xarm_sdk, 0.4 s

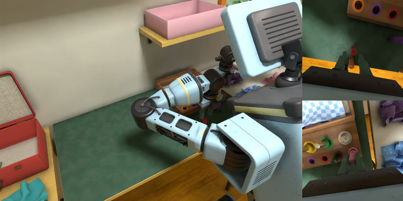R 522 -112 97, 9 0 -100, -1 -100 0, 19. L 367 114 108, 8 -1 -100, -1 -100 1, 36. Base. Camera -148 611 762, 72 -31 -63, -44 -89 -7
right.set_servo_cartesian([522.2, -112.1, 97.1, -179.8, -5.4, -0.3])
right.set_gripper_position(146)
left.set_servo_cartesian([367.2, 114.4, 108.4, 179.5, -4.6, -0.4])
left.set_gripper_position(282)
base.move(0.0, 0.0, 0.0)

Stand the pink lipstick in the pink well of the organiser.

right.set_servo_cartesian([522.3, -112.2, 88.0, -179.8, -5.4, -0.3])
right.set_gripper_position(94)
base.move(0.0, -0.1, 0.0)
